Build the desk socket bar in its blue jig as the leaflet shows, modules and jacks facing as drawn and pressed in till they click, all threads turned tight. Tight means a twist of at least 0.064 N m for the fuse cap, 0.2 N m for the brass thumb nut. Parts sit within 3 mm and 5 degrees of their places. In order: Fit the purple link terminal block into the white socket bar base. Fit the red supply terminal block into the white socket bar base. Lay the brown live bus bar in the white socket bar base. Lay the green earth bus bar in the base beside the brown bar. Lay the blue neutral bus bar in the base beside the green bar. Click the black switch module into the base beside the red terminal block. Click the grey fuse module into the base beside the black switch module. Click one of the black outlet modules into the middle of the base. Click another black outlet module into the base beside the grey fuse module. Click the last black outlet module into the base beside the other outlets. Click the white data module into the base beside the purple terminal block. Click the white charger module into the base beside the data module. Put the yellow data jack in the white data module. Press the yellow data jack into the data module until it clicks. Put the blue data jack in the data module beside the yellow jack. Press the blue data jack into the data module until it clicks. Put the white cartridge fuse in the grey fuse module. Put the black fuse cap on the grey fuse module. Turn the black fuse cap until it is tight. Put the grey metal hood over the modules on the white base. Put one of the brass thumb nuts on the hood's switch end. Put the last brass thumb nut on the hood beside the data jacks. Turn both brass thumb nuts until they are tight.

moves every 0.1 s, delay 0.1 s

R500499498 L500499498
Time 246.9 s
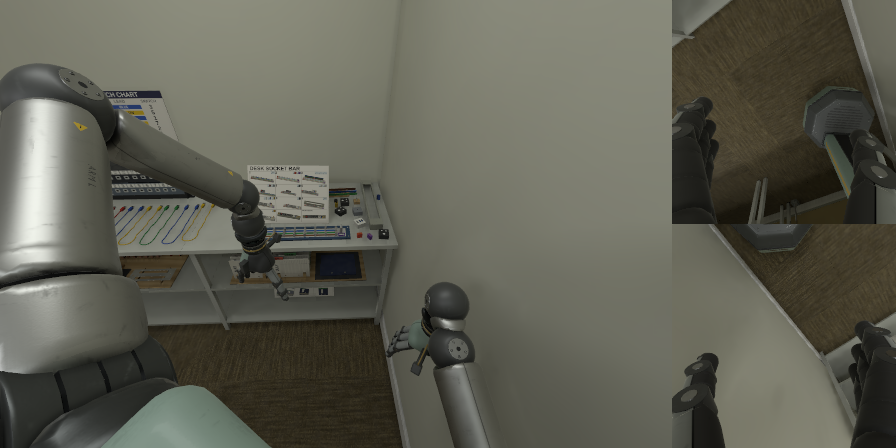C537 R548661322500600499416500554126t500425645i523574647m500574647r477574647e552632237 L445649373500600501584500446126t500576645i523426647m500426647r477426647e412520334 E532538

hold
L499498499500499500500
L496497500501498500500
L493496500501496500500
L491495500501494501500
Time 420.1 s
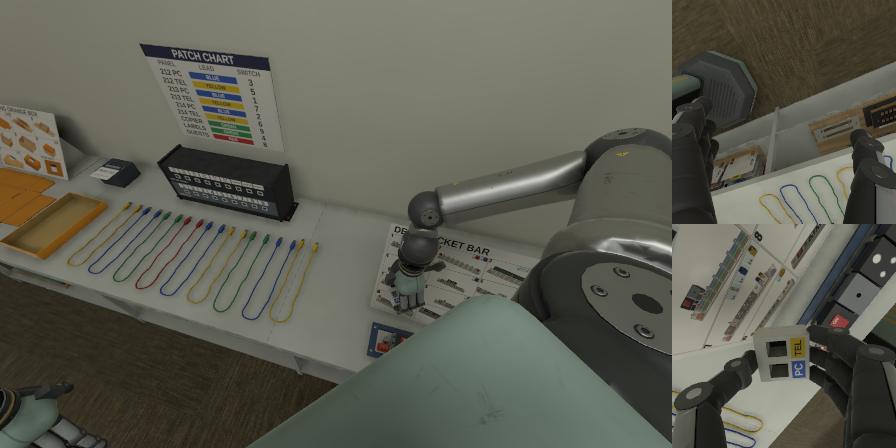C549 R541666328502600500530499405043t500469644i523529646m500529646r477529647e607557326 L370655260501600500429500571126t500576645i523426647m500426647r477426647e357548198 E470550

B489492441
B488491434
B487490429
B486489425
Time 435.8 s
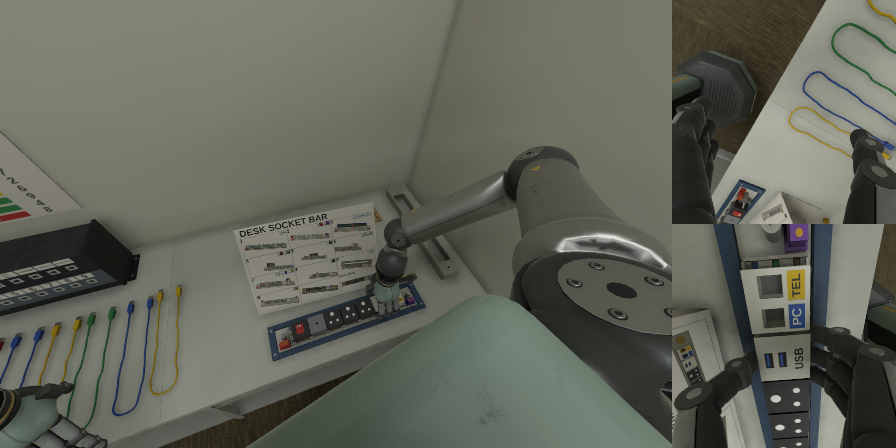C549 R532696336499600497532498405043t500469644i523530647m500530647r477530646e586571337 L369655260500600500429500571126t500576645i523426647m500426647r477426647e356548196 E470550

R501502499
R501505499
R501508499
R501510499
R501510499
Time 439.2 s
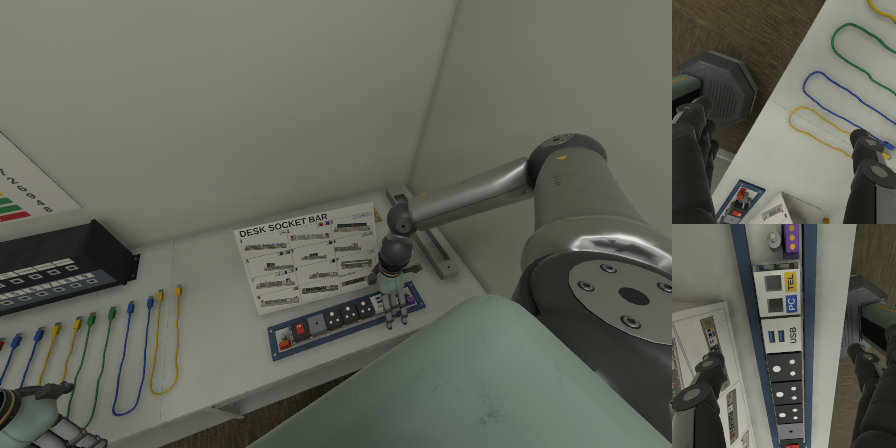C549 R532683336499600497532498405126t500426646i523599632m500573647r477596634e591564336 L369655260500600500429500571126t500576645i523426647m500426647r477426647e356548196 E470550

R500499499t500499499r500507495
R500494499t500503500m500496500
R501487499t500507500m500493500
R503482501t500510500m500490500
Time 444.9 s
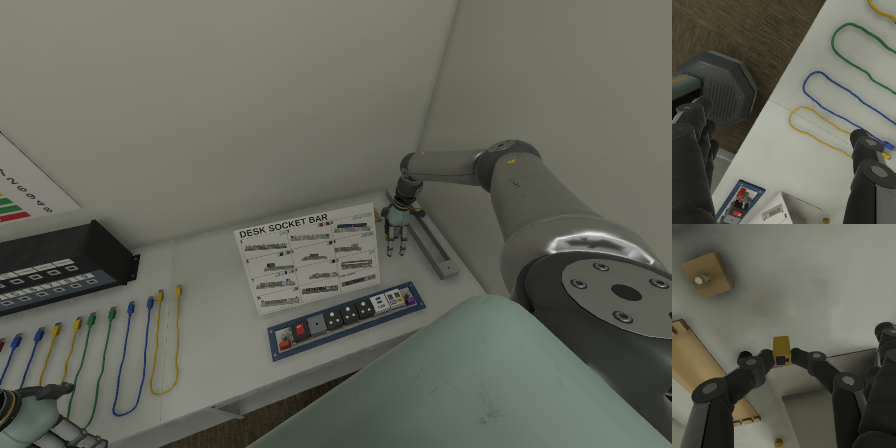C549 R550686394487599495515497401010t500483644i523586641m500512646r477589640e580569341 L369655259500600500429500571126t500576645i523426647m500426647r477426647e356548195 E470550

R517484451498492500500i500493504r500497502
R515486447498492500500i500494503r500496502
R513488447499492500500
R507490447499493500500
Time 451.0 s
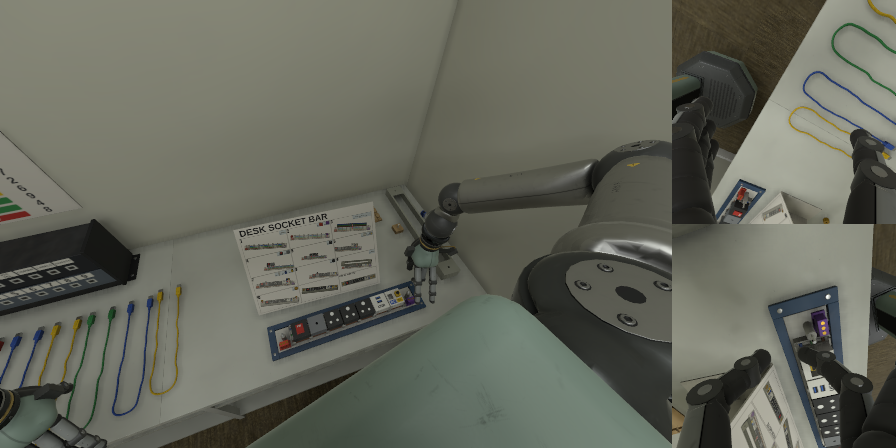C549 R565682358492600497502497400025t500478645i523603629m500521647r477602629e610559322 L369655260500600500429500571126t500576645i523426647m500426647r477426647e356548196 E470550

R554500532501525495500
R552500531501525495500
R543499525500520496500
R531499517500514497500
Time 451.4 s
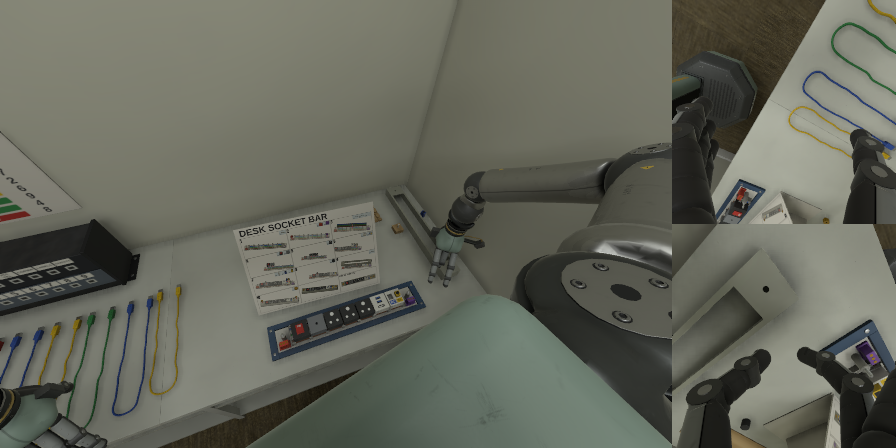C549 R590683372498600499462499408025t500478645i523603629m500520647r477602629e610559321 L369655260500600500429500571126t500576645i523426647m500426647r477426647e356548196 E470550

R518499510501509498500
hold
hold
hold
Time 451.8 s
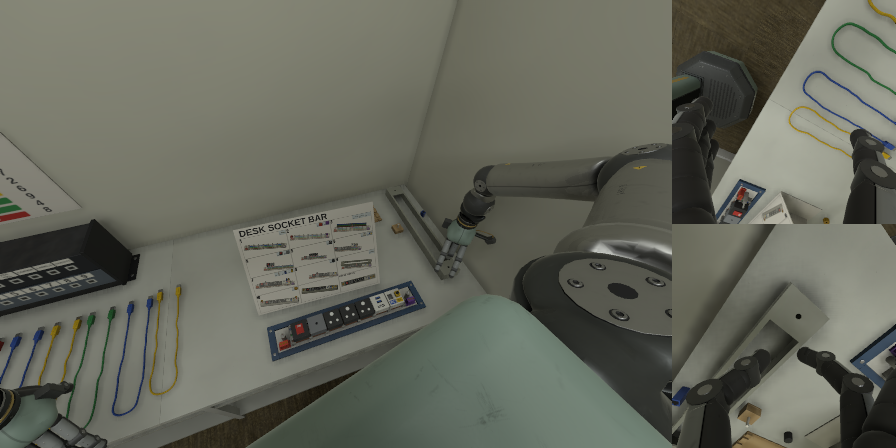C549 R594682375499600500455500411025t500478645i523603629m500520647r477602629e609560321 L369655260500600500429500571126t500576645i523426647m500426647r477426647e356548196 E470550

R500499499
B500500501
B500497509
B499492522
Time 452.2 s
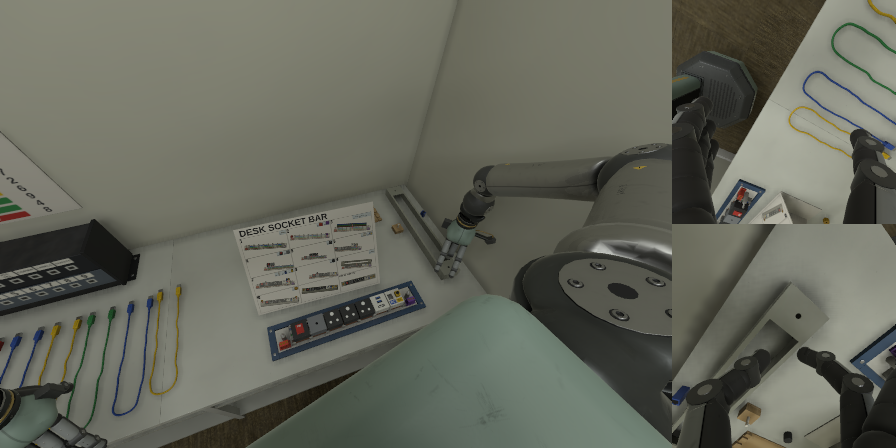C549 R595682375500600500455500411025t500478645i523603629m500521647r477602629e609559322 L369655260500600500429500571126t500576645i523426647m500426647r477426647e356548196 E470550

B498487537
B498483549
B498479560
B498476568
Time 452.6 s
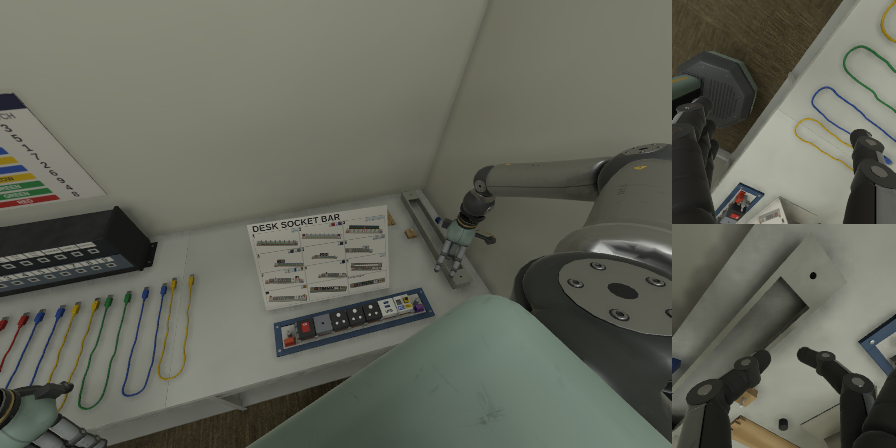C549 R595682375500600500455500411025t500478645i523603629m500521647r477602629e608559325 L369655260500600500429500571126t500576645i523426647m500426647r477426647e358548193 E470550

B498475572
B498475573
B498476570
B498478565
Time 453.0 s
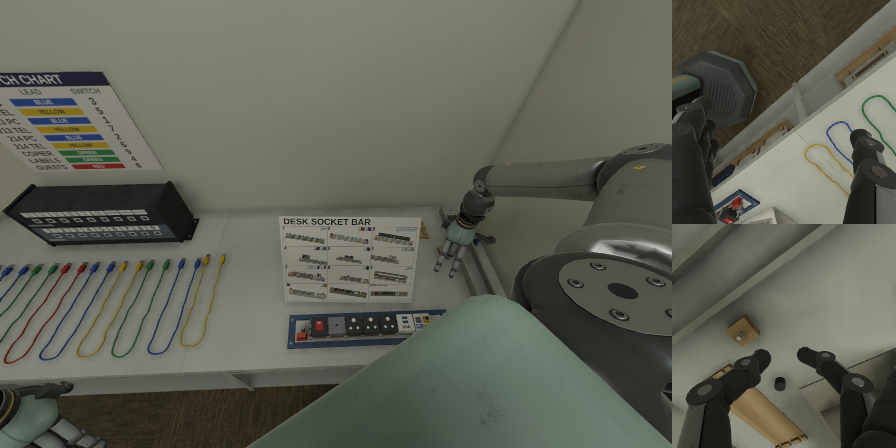C549 R594683375499600500455500411025t500478645i523603629m500521647r477602629e609560322 L369655260500600500429500571126t500576645i523426647m500426647r477426647e356548196 E470550

B498481556
B498484545
B498489532
B499494517
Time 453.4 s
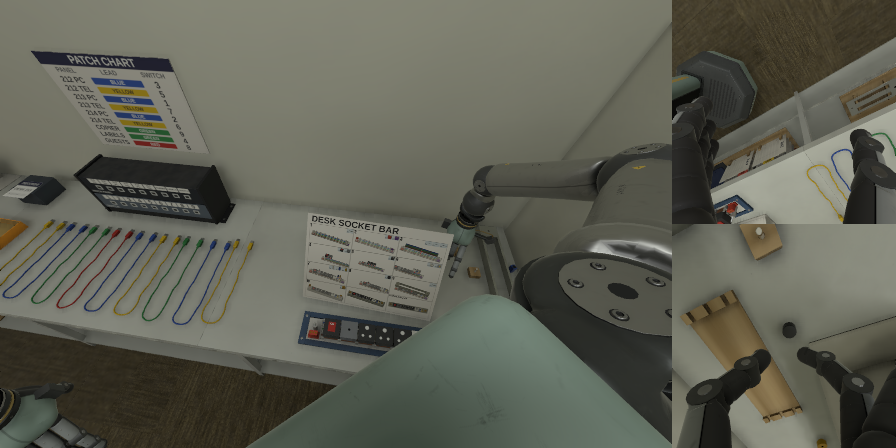C549 R594683375500600500455500411025t500478645i523603629m500521647r477602629e608560323 L369655260500600500429500571126t500576645i523426647m500426647r477426647e356548194 E470550

hold
hold
hold
hold
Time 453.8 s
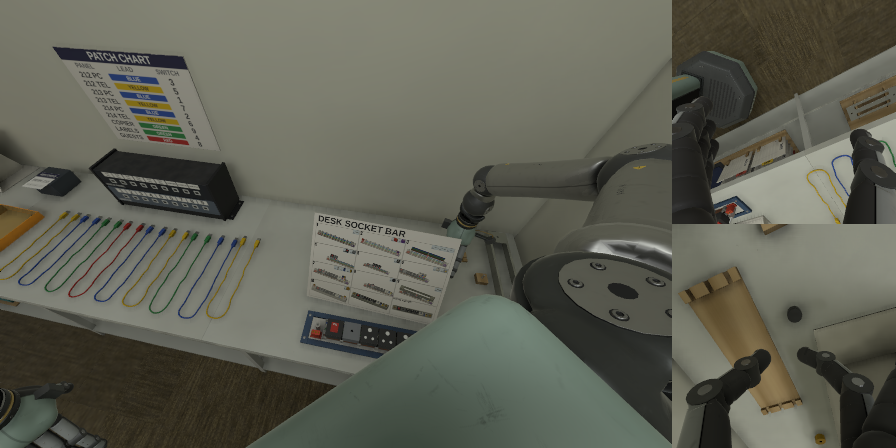C549 R594682375500600500455500411025t500478645i523603629m500521647r477602629e609560322 L369655260500600500429500571126t500576645i523426647m500426647r477426647e356548196 E470550

hold
R508499497500509500500t500499500m500501500
R517499496500519501500t500495500m500504500
R527499494501529501500t500493500m500507500
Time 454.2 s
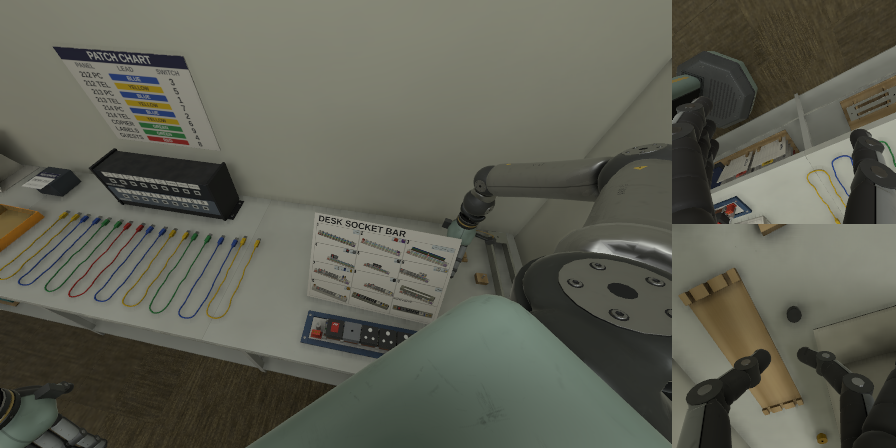C549 R598682375499600500443500418027t500477645i523603629m500521647r477602629e610559320 L369655260500600500429500571126t500576645i523426647m500426647r477426647e356548196 E470550

R533499492501536501500
R536499491501540502500
R537499491501541502500
R537499492501541501500
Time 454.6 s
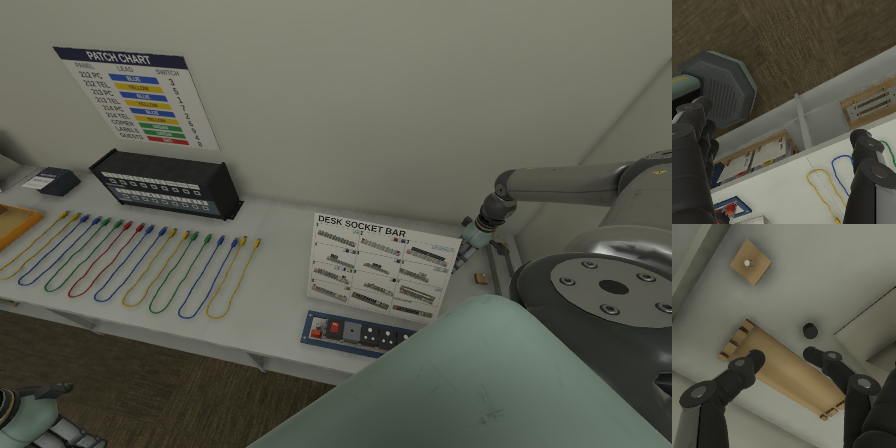C549 R611682372498600502410499456038t500472645i523603629m500527647r477602629e615558315 L369655260500600500429500571126t500576645i523426647m500426647r477426647e356548196 E470550

R536499492501541501500
R536499492502541500500
R536499491502541500500
R536499491502541500500
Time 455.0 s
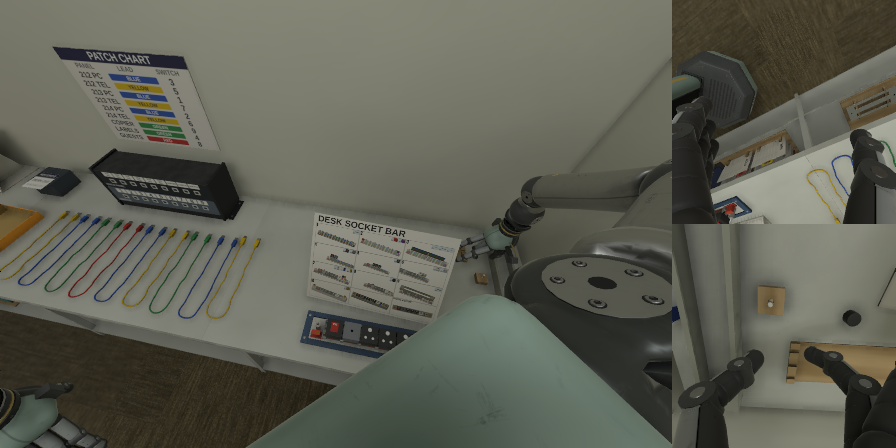C549 R627682369499600506401499516039t500471645i523603629m500527647r477602629e617556311 L369655260500600500429500571126t500576645i523426647m500426647r477426647e356548196 E470550

R537499491502541500500
R537499491502541499500
R536500492501541499500
R536500492501542499500
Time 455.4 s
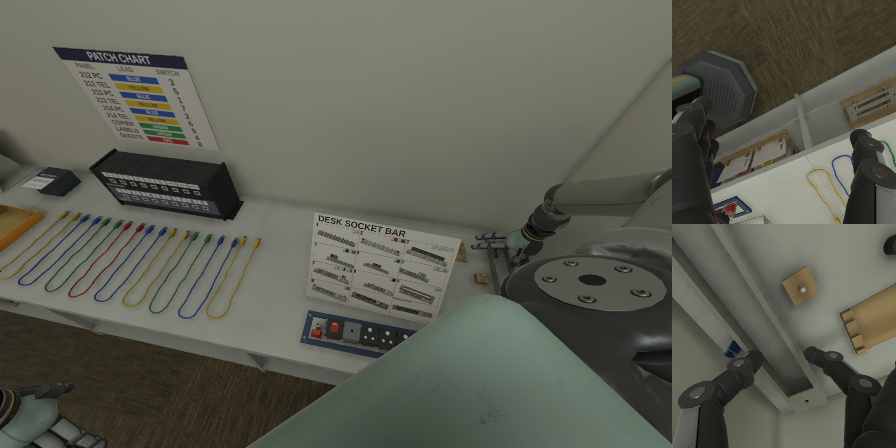C549 R643682365504600507429498570039t500471645i523603629m500528647r477602629e618556311 L369655260500600500429500571126t500576645i523426647m500426647r477426647e356548196 E470550

R534501492502540499500
R528505493501535498500
R521510495501527499500
R512516496501515499500
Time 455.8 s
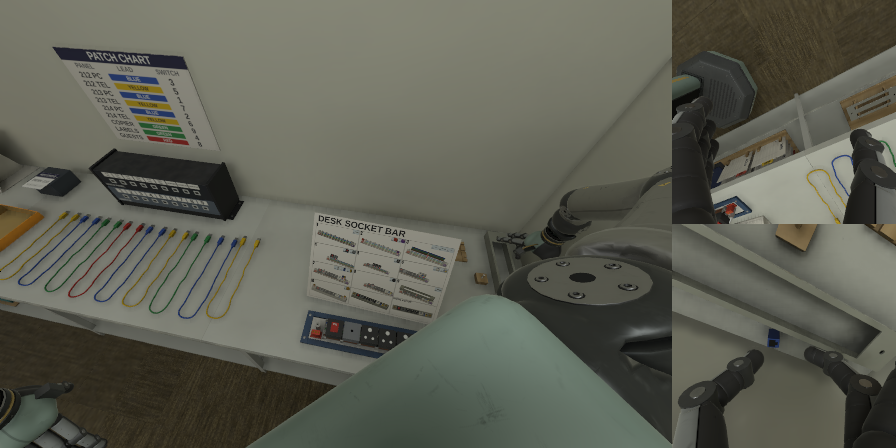C549 R656684363509599505477497597039t500471645i523603629m500528647r477602629e615561313 L369655260500600500429500571126t500576645i523426647m500426647r477426647e355548196 E470550

R506518497
R502511498
hold
hold
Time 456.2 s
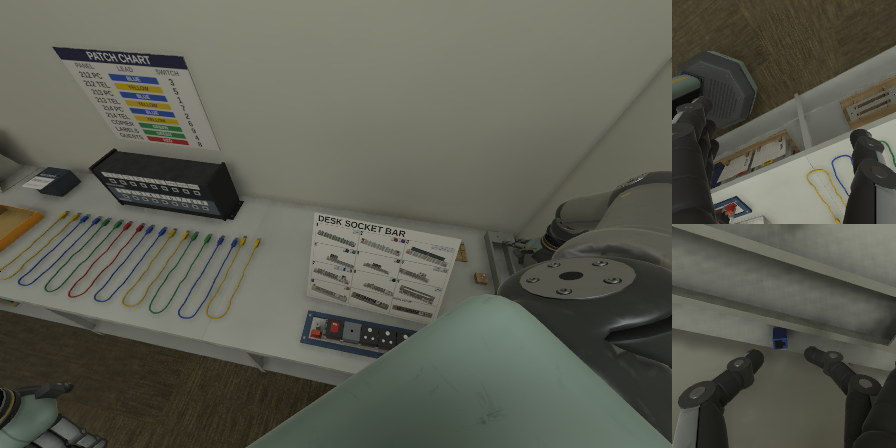C549 R659690362510599505485497599039t500471645i523603629m500528647r477602629e613566314 L369655260500600500429500571126t500576645i523426647m500426647r477426647e356548196 E470550

R499499499
R499500499t500502500m500497500
R501504499500499500500t500505500m500494500
R504509498500498500500
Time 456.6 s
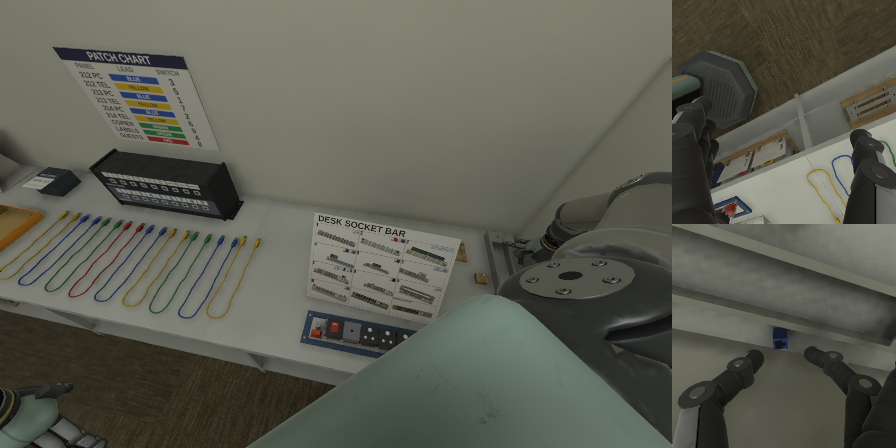C549 R659691362510599505485496599037t500472645i523603629m500527647r477602629e613567315 L369655260500600500429500571126t500576645i523426647m500426647r477426647e356548196 E470550

R503512498t500505500m500494500
R501512498500499500500t500505500m500494500
R500511499t500505500m500494500
R500509499t500505500m500494500
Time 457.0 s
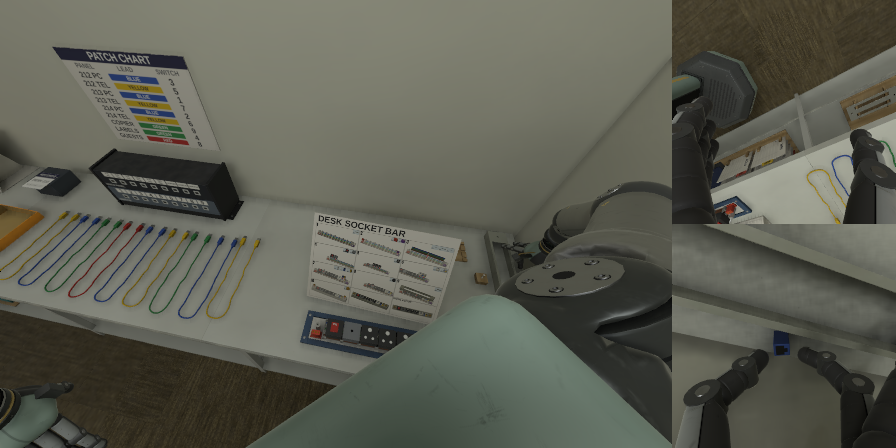C549 R660696362510599505483497599025t500477645i523603629m500519647r477602629e610574316 L369655260500600500429500571126t500576645i523426647m500426647r477426647e356548196 E470550

R499506498t500505500m500494500
Rt500505500m500494500
Rt500505500m500493499
Rt500503499m500493498
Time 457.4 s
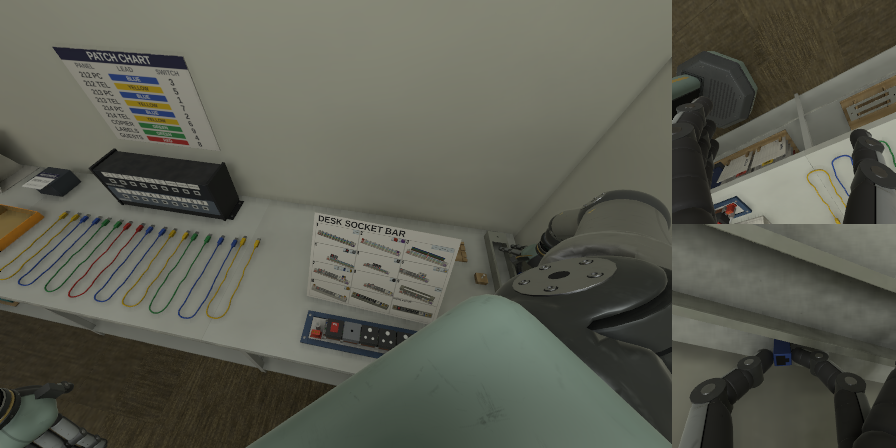C549 R660699362510599505483497599014t500482646i523603629m500513648r477602629e609576316 L369655260500600500429500571126t500576645i523426647m500426647r477426647e356548196 E470550

Rt500511495i500496504m500482491r500496503
Rt500518491i500494505m500472484r500494505
Rt500521490i500494505m500469482r500494505
Ri500494505r500494505
Ri500494505r500494505
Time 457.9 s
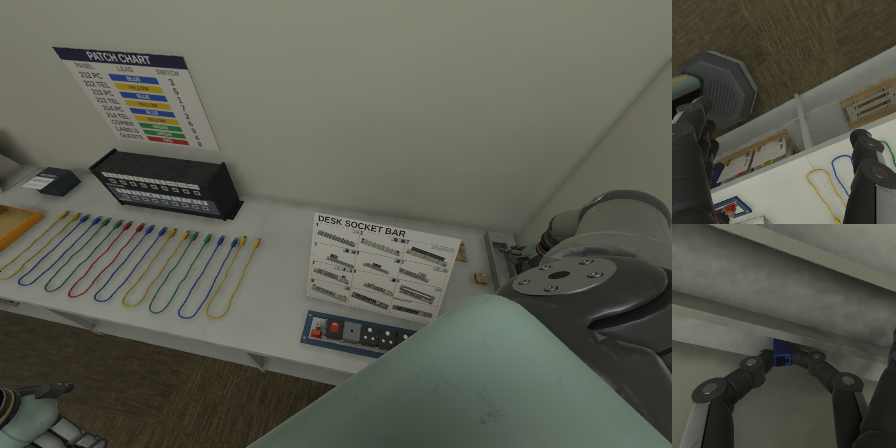C549 R660699362510599505483497599011t500484644i523597634m500512646r477597634e609576316 L369655260500600500429500571126t500576645i523426647m500426647r477426647e356548196 E470550

Ri500493505r500493505
Ri500493505r500493504
R499498499r500493504
Ri500495503r500493504
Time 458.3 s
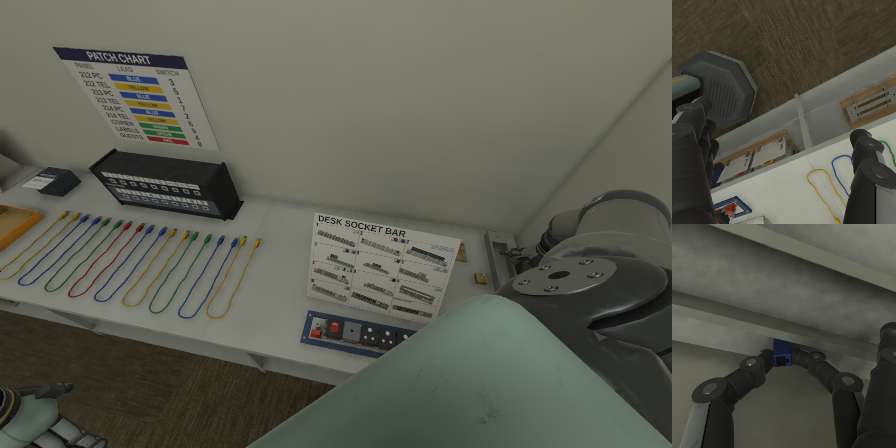C549 R660698362510599505483497599011t500484644i523589640m500512646r477588640e609576316 L369655260500600500429500571126t500576645i523426647m500426647r477426647e356548196 E470550

Ri500497502r500493504
Rr500493504
Ri500498501r500493503
R500492499
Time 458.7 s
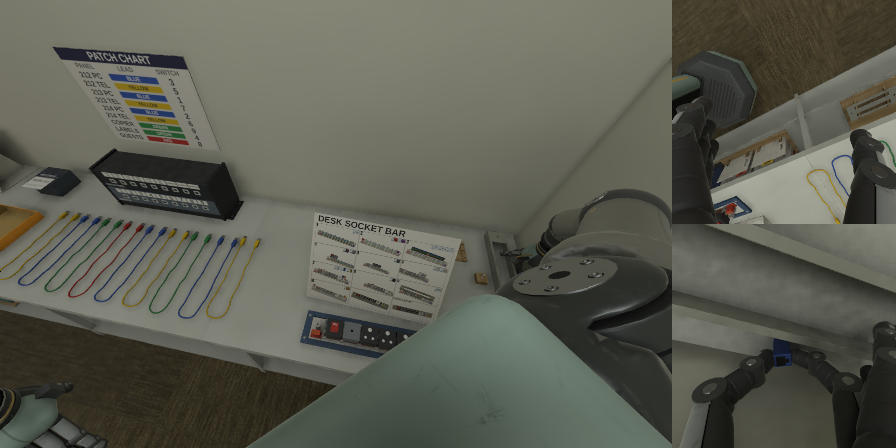C549 R660698362510599505483497599011t500484644i523587641m500512646r477582643e609576316 L369655260500600500429500571126t500576645i523426647m500426647r477426647e356548196 E470550

R500481499
R499469499i500498501
R496461497
R489461491500493501500
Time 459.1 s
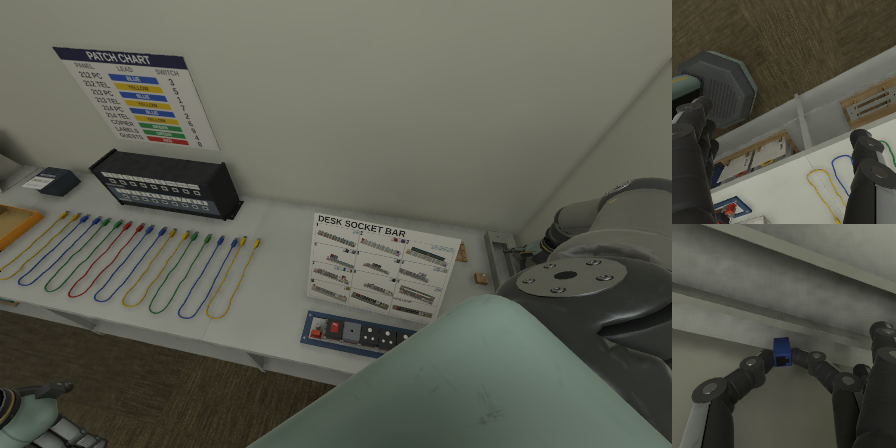C549 R660689362510599505483497599011t500484644i523584642m500512646r477577645e615563313 L369655260500600500429500571126t500576645i523426647m500426647r477426647e355548196 E470550

R478469483500480501500i500498501
R467480477500469501500
R460491472500463501500
R455497468500459501500
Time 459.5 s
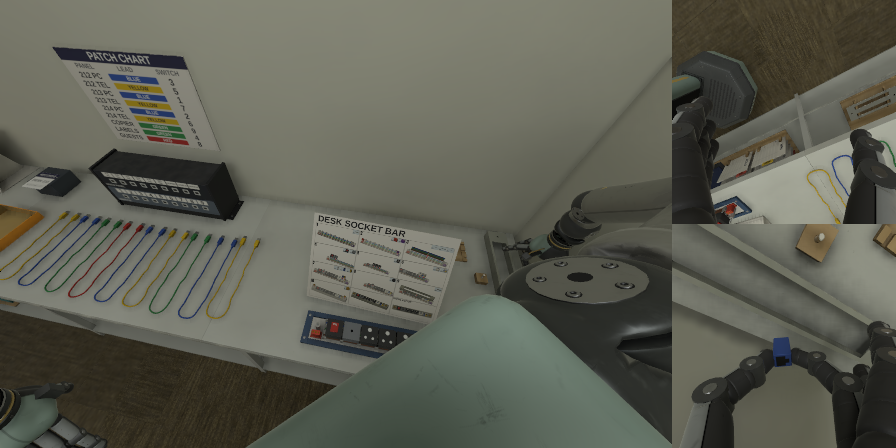C549 R647678353506599509445496583010t500484644i523583643m500512646r477577645e623547302 L369655260500600500429500571126t500576645i523426647m500426647r477426647e355548196 E470550

R452499467501458501500e508481480
R452499467501458501500i500498501
R452499467500458501500
R453499466500457501500
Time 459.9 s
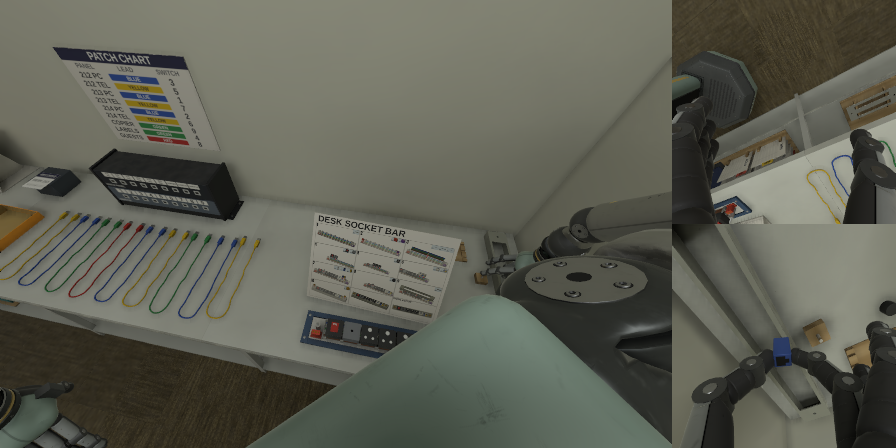C549 R628678341500599511409496541010t500484644i523582644m500512646r477577645e625539295 L369655260500600500429500571126t500576645i523426647m500426647r477426647e356548196 E470550

R453499467500457501500
R453499467500457501500
R453499468500457501500
R453499468500458501500
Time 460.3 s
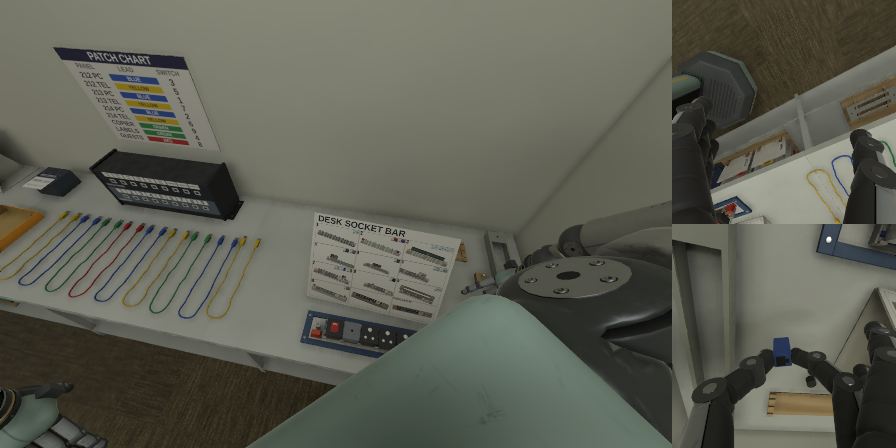C549 R608678327493599509402495478010t500484644i523581644m500512646r477577645e625536295 L369655260500600500429500571126t500576645i523426647m500426647r477426647e356548196 E470550

R452500467500458501500
R453500467499457501500e499508506
R454499468499458501500
R455500470500459501500
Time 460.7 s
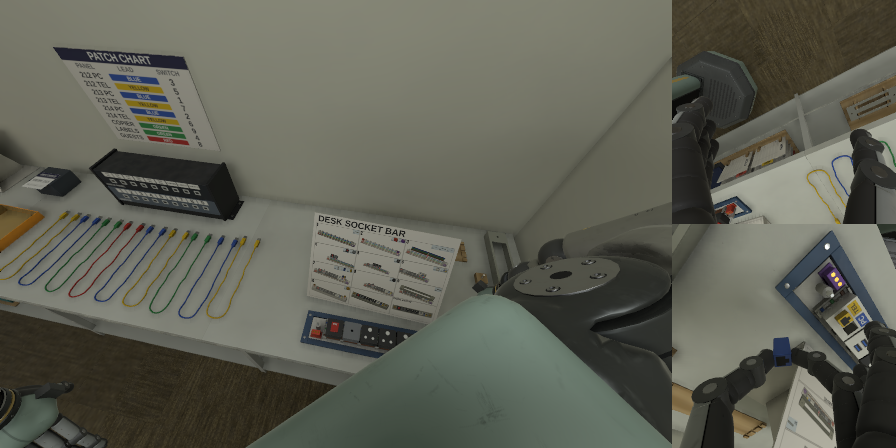C549 R587678313489599502435494424010t500484644i523581644m500512646r477577645e624538298 L369655260500600500429500571126t500576645i523426647m500426647r477426647e356548196 E470550

R460502472500462500500
R469506478500471500500
R483512488500486501500
R493513494499495501500
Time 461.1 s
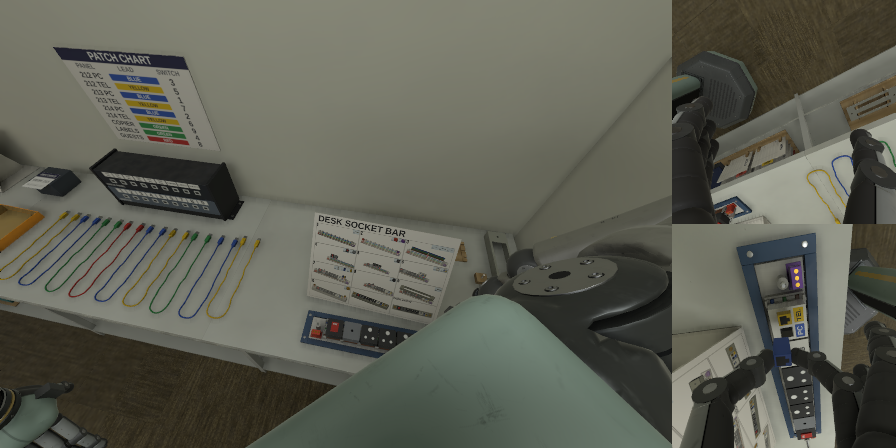C549 R571680303489599496478494403010t500484644i523581644m500512646r477577645e623547304 L369655260500600500429500571126t500576645i523426647m500426647r477426647e356548196 E470550

hold
R501501499
hold
hold
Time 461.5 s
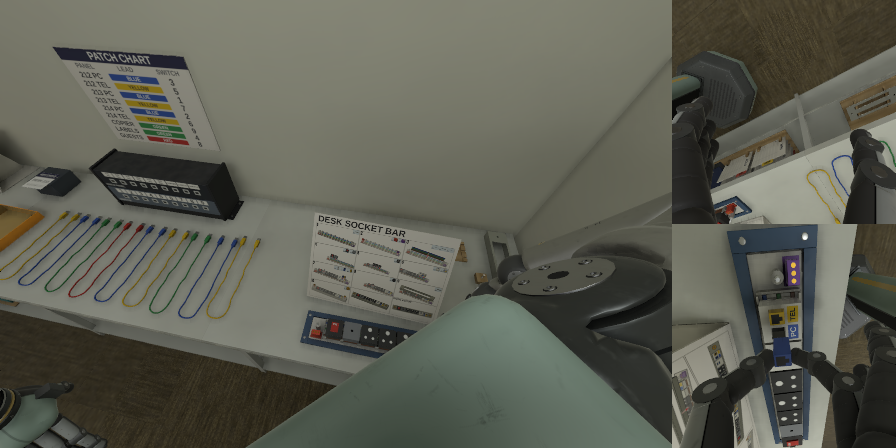C549 R570683302489599495481493402010t500484644i523581644m500512646r477577645e622548304 L369655260500600500429500571126t500576645i523426647m500426647r477426647e356548196 E470550

hold
hold
R501500500
hold
R500500500501500500500
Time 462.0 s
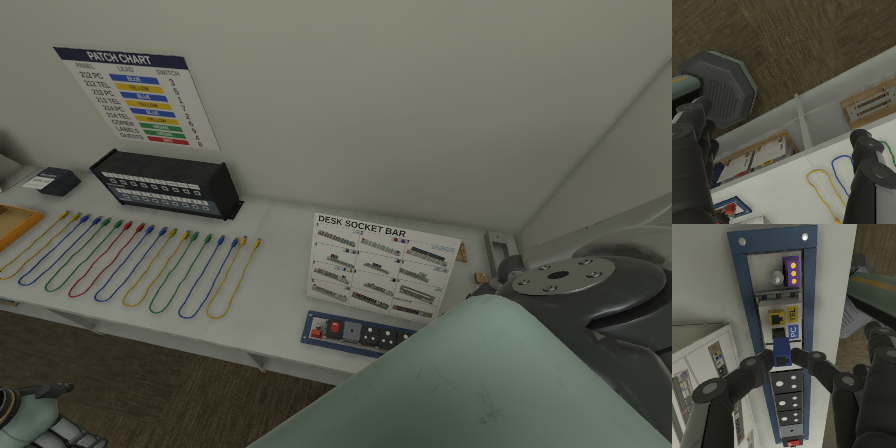C549 R570683303489599495481493402010t500484644i523581644m500512646r477577645e622548305 L369655260500600500429500571126t500576645i523426647m500426647r477426647e356548196 E470550

hold
hold
R501505499
R502510499501500501500
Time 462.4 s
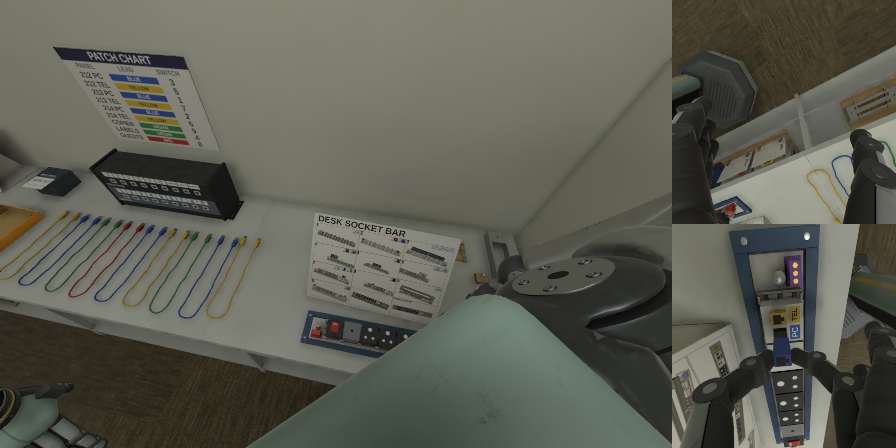C549 R570683303489599496481494402010t500484644i523581644m500512646r477577645e622549305 L369655260500600500429500571126t500576645i523426647m500426647r477426647e356548196 E470550

R501510499
R500509499
R500508499
R501507499
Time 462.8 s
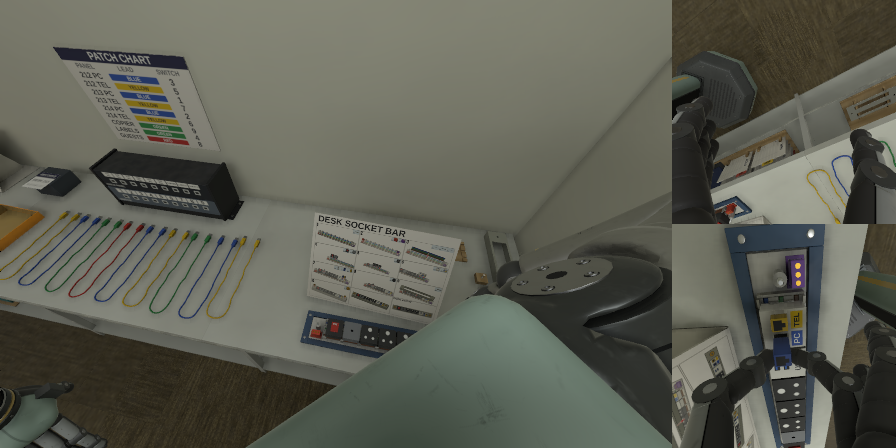C549 R570688303488599497481494402010t500484644i523581644m500512646r477577645e621552306 L369655260500600500429500571126t500576645i523426647m500426647r477426647e356548196 E470550

R500507499
R500508499
R501506499
hold
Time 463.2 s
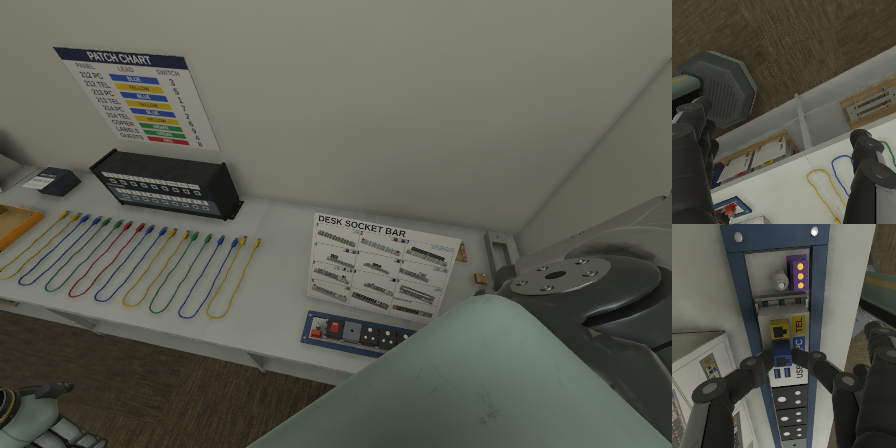C549 R571691303488599497481494402010t500484644i523581644m500512646r477577645e620555308 L369655260500600500429500571126t500576645i523426647m500426647r477426647e356548196 E470550

hold
R500500499
Rt500515494m500476488
R500499499t500505498m500491497
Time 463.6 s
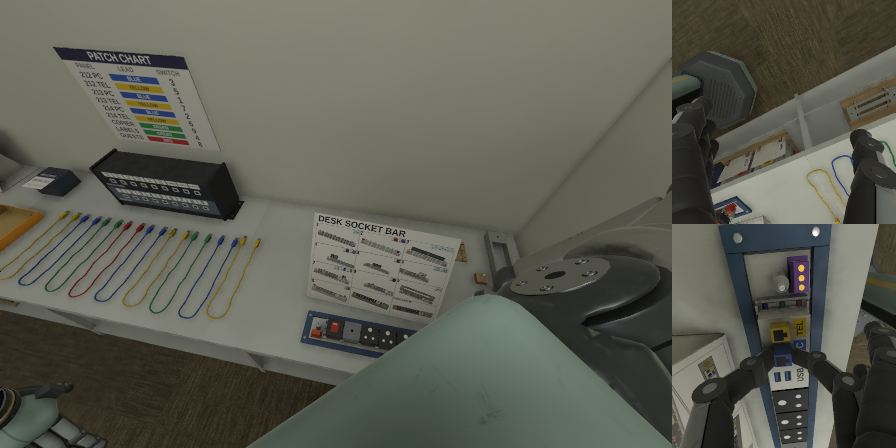C549 R570691303488599497481494402011t500484644i523581644m500512647r477577645e620555308 L369655260500600500429500571126t500576645i523426647m500426647r477426647e356548196 E470550

R500498499t500499500m500500501
R500497499m500501500
hold
Rt500500499m500500499
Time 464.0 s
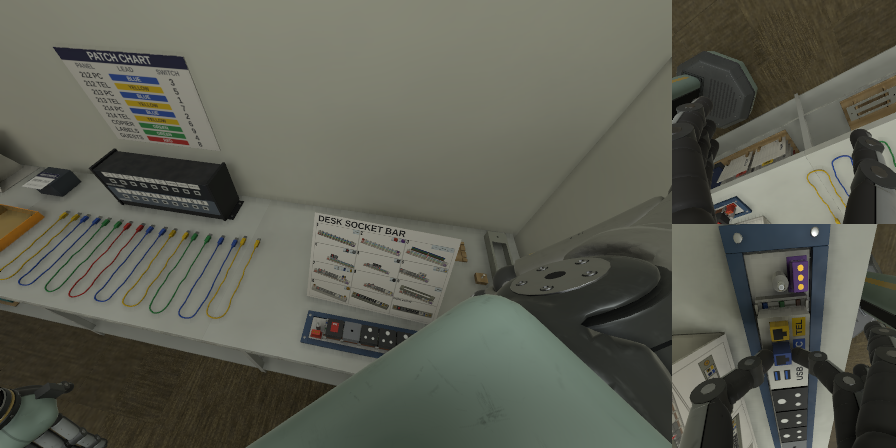C549 R570691303488599497481494402015t500482645i523581644m500514647r477577645e620554307 L369655260500600500429500571126t500576645i523426647m500426647r477426647e356548196 E470550

Rt500497500i500501499m500503499r500502499
Rt500494500i500508495m500507499r500509496
R501499499t500494500i500513492r500514493
Rt500497500i500514492m500504500r500517490
Ri500513491r500515490
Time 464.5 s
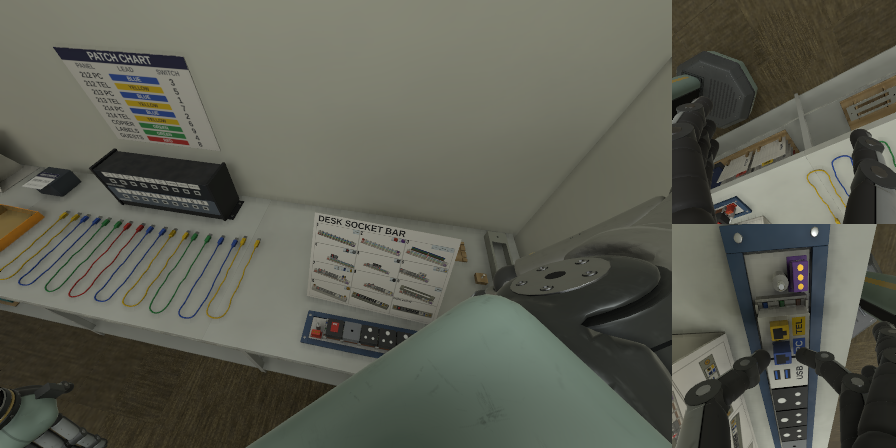C549 R570691303488599497481494402026t500476644i523591638m500520646r477590639e620554307 L369655260500600500429500571126t500576645i523426647m500426647r477426647e356548196 E470550

Rt500502500i500510492r500512491
Ri500507494
Rr500504496
Ri500503498r500502498
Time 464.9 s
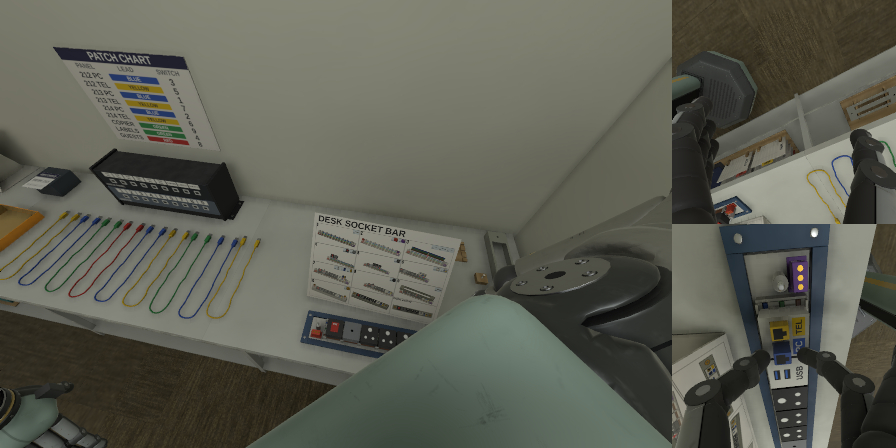C549 R571691303488599497481494402025t500478644i523601630m500520647r477601630e620554307 L369655260500600500429500571126t500576645i523426647m500426647r477426647e356548196 E470550

hold
hold
R501493499
R501488500r500501500
R501489505
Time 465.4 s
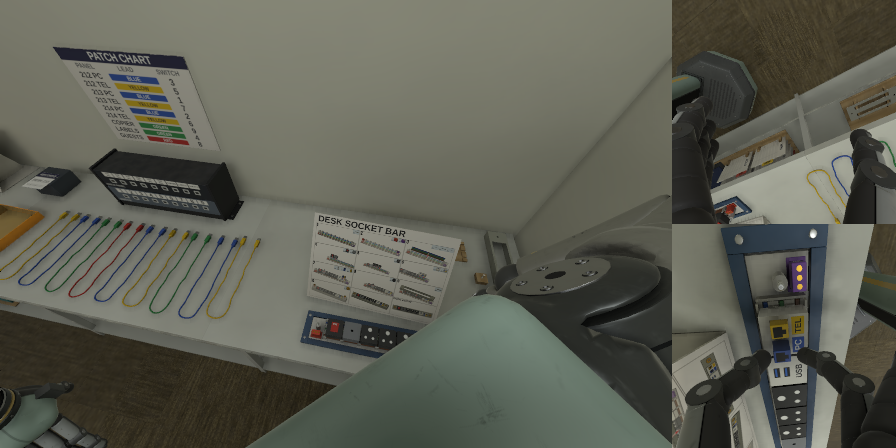C549 R571688303488599497481494402024t500478644i523603629m500520647r477602629e621552306 L369655260500600500429500571126t500576645i523426647m500426647r477426647e356548196 E470550

R502494510
R503499511
R502503508
R501506505
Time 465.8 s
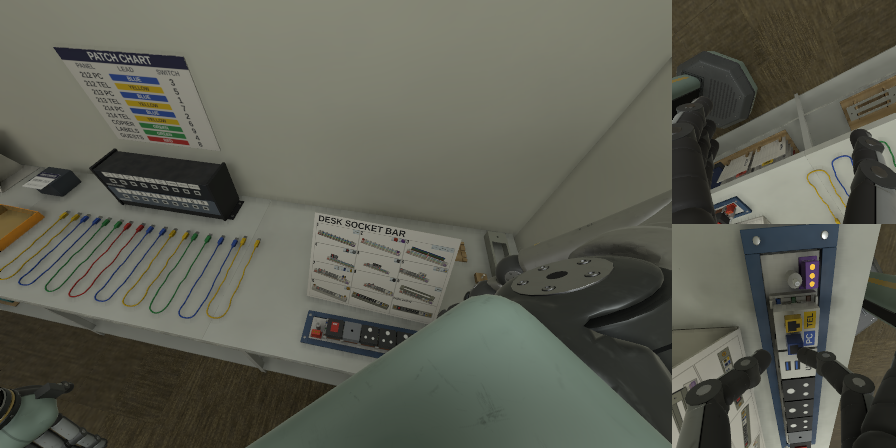C549 R571687307488599497481494402024t500478644i523603629m500520647r477603629e621551306 L369655260500600500429500571126t500576645i523426647m500426647r477426647e356548196 E470550

R501507501
R500508499
R500511500
R500513501m500502503
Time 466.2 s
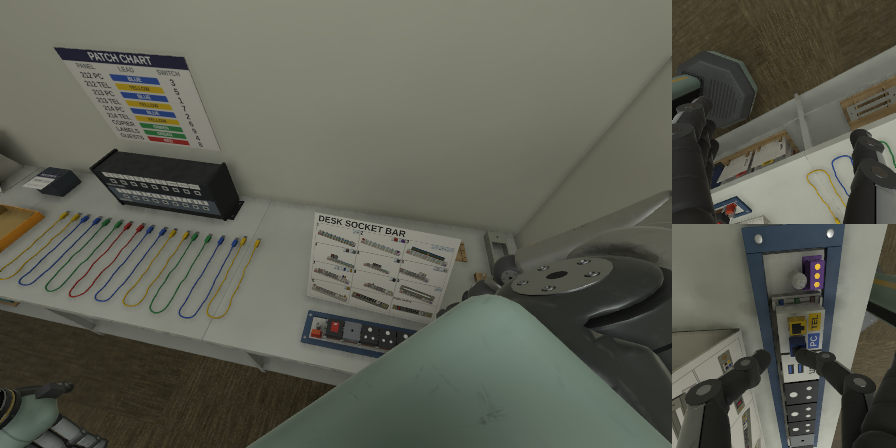C549 R572689308488599496481494402022t500478644i523603629m500518644r477603629e621553308 L369655260500600500429500571126t500576645i523426647m500426647r477426647e356548197 E470550

R501513502
R501509501m500503504
R502509502m500505505
Rm500505506
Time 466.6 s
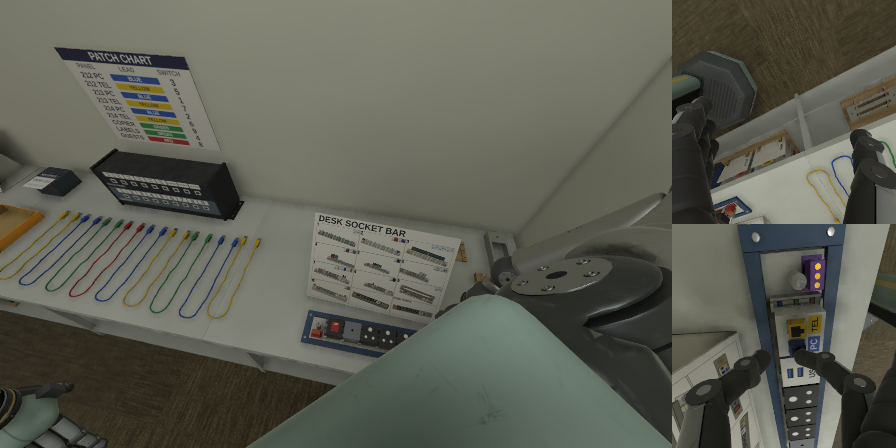C549 R572691307488599495481493402021t500478644i523603629m500517643r477603629e621554308 L369655260500600500429500571126t500576645i523426647m500426647r477426647e356548197 E470550

Rm500506506
R502507503t500496501m500511507
R502498503m500514507
R504488504t500496500m500515506
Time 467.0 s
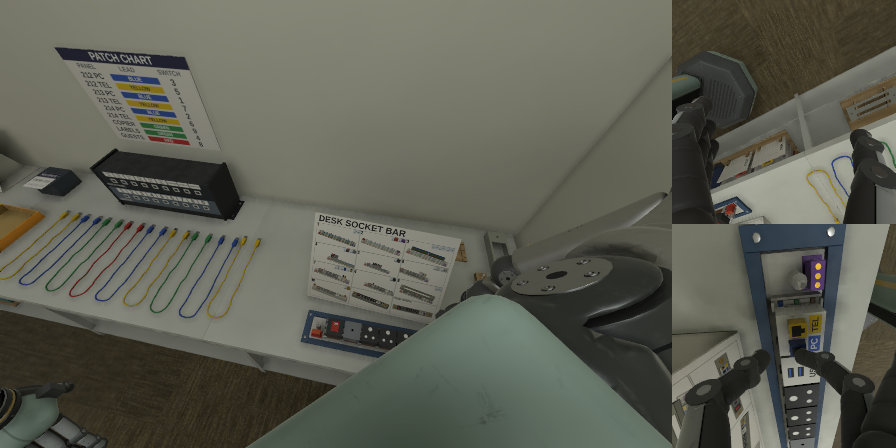C549 R572689308488599496481494402031t500476645i523603629m500525649r477603629e621553307 L369655260500600500429500571126t500576645i523426647m500426647r477426647e356548197 E470550

R515478508501501500500t500497500m500512503
R527472518501504500500m500500499
R536481529501512499500m500495497e507476484
R541494537500519498500m500493497e504492490
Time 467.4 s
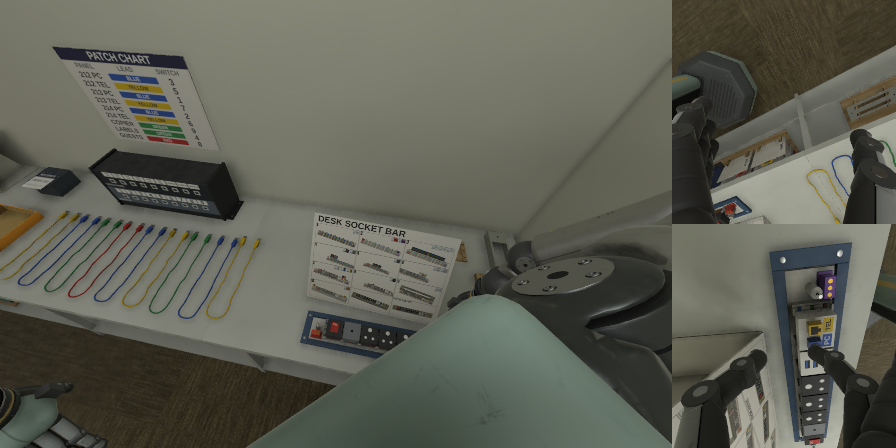C549 R584680318489599498469495405036t500474645i523603629m500528648r477603629e623542302 L369655260500600500429500571126t500576645i523426647m500426647r477426647e356548197 E470550

R544500542499523497500
R545502544499524497500m500498499
R544502544499524497500
R543501542499523497500
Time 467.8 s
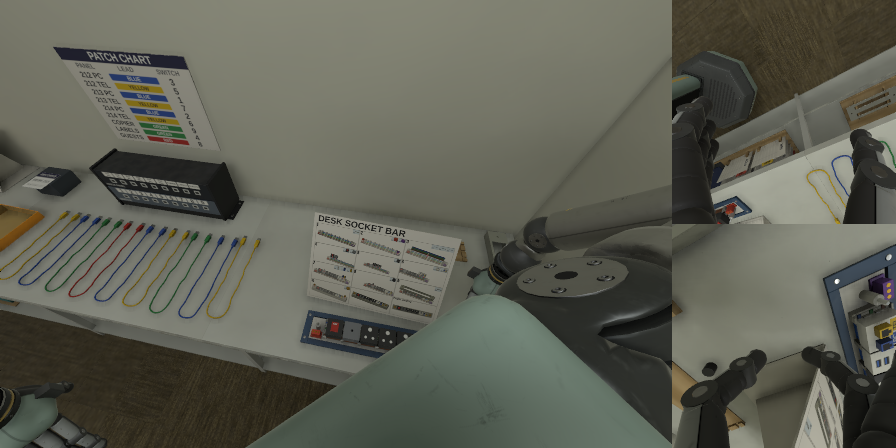C549 R601681334492600499440495420033t500474645i523603629m500525647r477603629e623543301 L369655260500600500429500571126t500576645i523426647m500426647r477426647e356548196 E470550

R543501541499523497500
R542502541499523497500
R539506539499524498500
R534512535498525498500
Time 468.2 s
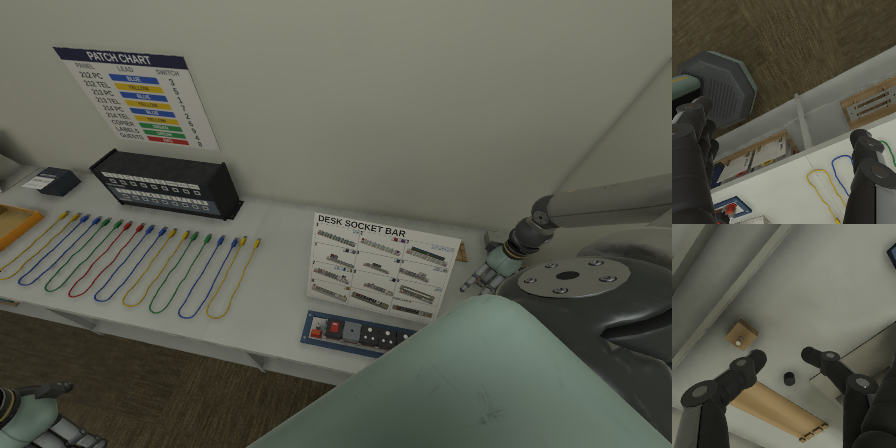C549 R622683354495600499413495450033t500474645i523603629m500525647r477603629e621550306 L369655260500600500429500571126t500576645i523426647m500426647r477426647e356548196 E470550

R522516524498518498500
R510517513499510498500
R504511503
R501503499501501499500
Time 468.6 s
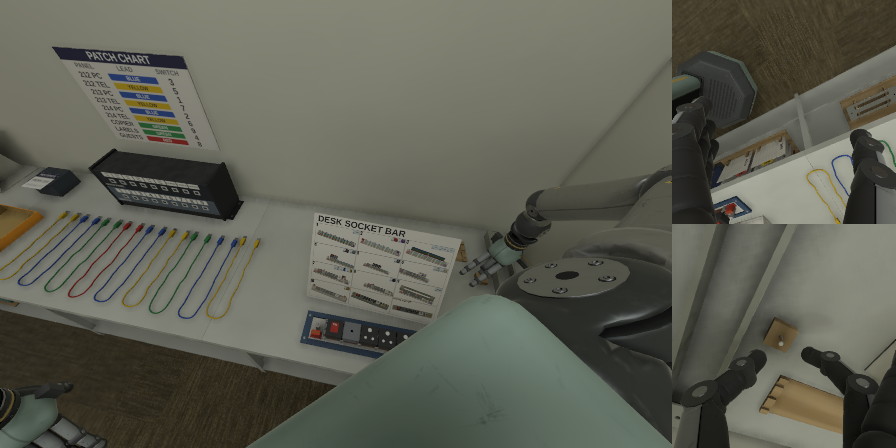C549 R626689359496600498407496463033t500474645i523603629m500525647r477603629e616559312 L369655260500600500429500571126t500576645i523426647m500426647r477426647e356548196 E470550

hold
hold
hold
hold
